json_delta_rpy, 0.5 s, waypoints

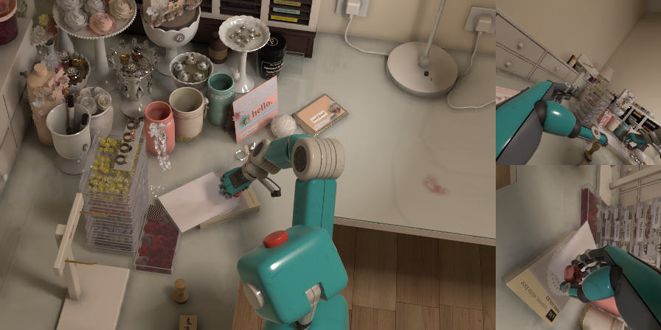R 227 -405 76, 3 -36 -93, 84 52 -17, 26, tips 9 13 82, 14 47 83, 3 49 83, -8 43 80, -18 44 72. L 321 70 179, -18 -97 16, -97 15 -17, 63, tips 10 8 81, 14 -69 82, 3 -70 83, -8 -70 80, -19 -69 68. Camera 143 682 1603, 3 -61 -79, -99 -13 6

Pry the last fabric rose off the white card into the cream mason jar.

{"right": {"position": {"x": 48.4, "y": -68.4, "z": 52.8}, "rotation": {"roll": 7.7, "pitch": -17.7, "yaw": -27.1}, "grip": 0.17, "thumb": {"thumb_x": -0.2, "thumb_y": 7.6, "thumb_z": -1.1}, "index": {"index_x": -0.7, "index_y": -3.3, "index_z": -0.6}, "middle": {"middle_x": 0.2, "middle_y": -2.9, "middle_z": -1.2}, "ring": {"ring_x": 0.1, "ring_y": -0.9, "ring_z": -0.3}, "little": {"little_x": 0.0, "little_y": 0.6, "little_z": 0.0}}, "left": {"position": {"x": -0.1, "y": -0.1, "z": 0.0}}}
